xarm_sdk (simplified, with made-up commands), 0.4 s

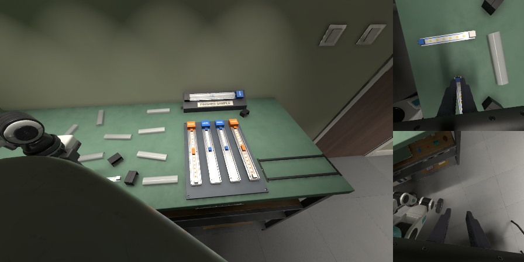R 259 -400 153, 0 0 -100, 8 -100 0, 38. L 135 492 19, 0 0 -100, 82 58 0, 11. Base. Head 30 46. Camera 140 40 496, 60 35 -72, 50 -87 0
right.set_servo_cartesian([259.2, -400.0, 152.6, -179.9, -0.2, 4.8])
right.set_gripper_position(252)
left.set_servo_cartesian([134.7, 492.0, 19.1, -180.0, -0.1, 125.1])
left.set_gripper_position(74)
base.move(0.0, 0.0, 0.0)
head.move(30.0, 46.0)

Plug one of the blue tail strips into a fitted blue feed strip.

left.set_servo_cartesian([135.3, 491.8, 32.1, -180.0, -0.1, 125.1])
left.set_gripper_position(0)
base.move(0.0, 0.1, 0.0)
